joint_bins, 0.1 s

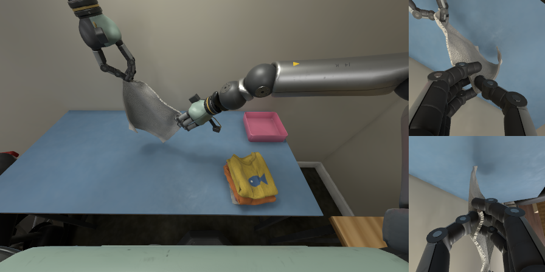R joints 112 33 -108 117 -30 -2 20, 531 86 241, 29 70 -65, -93 38 0, 2, tips 0 -6 143, 23 2 144, 0 14 148, -23 4 144. L joints 149 21 -145 77 -76 63 65, 568 255 400, -1 -14 -99, -45 88 -12, 0, tips 0 5 142, 23 -2 144, 0 -13 148, -23 -4 144. Torso joints 658. Base. Head 0 49. Camera 134 1 601, 66 0 -75, 0 -100 0

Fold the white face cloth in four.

132 126 129 128 123 133 130 0 128 128 128 128 128 128 128 128 128 128 128 128 128 134 129 130 127 129 135 0 128 128 128 128 128 128 128 128 128 128 128 128 128 128 128 128 128 128
